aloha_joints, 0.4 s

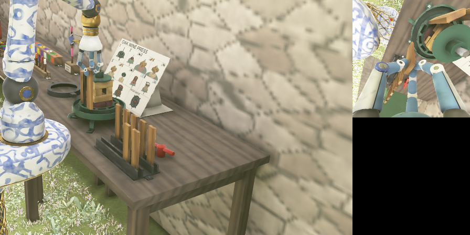R joints -2 1 23 114 -1 65 25, 378 141 255, -1 -2 -100, 100 1 -1, 5, tips 0 -14 146, 5 7 143, -5 7 143. Torso joints 537. Base. Camera -350 -1331 764, 58 72 -39, 80 -60 8
[-0.032, 0.026, 0.401, 1.993, -0.022, 1.142, 0.435, 0.04, 0.000, -0.014, 0.146, 0.005, 0.007, 0.143, -0.005, 0.007, 0.143, 0.537, 0.000, 0.000, 0.000]

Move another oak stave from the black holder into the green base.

[-0.159, 0.175, 0.478, 1.840, -0.085, 1.157, 0.668, 0.21, 0.000, 0.016, 0.124, -0.022, -0.013, 0.115, 0.023, -0.014, 0.115, 0.537, 0.000, 0.000, 0.000]
